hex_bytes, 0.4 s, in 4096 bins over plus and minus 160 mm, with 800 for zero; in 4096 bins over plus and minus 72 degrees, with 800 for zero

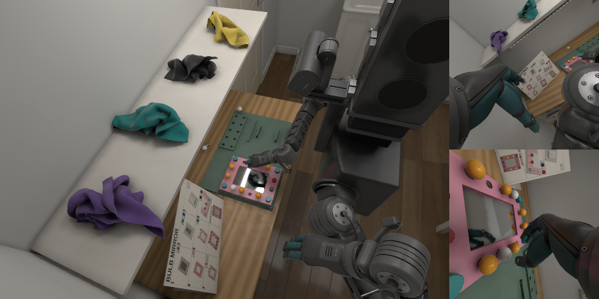R 29 1157 662, -21 81 55, -96 -6 -28, 42, tips 15 18 124, 23 76 125, 6 75 125, -10 40 66. L 140 676 120, 0 100 0, 93 0 -36, 96, tips 15 12 123, 21 -106 124, 4 -106 125, -13 -107 122. Base. Camera 1250, -9 84 54, 99 11 0

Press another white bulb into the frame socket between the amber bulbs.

50CC19A708DD8FE9E18F8800800800800800800800800800800800800800800800800800800000800800800800800800800800800800800800800800800
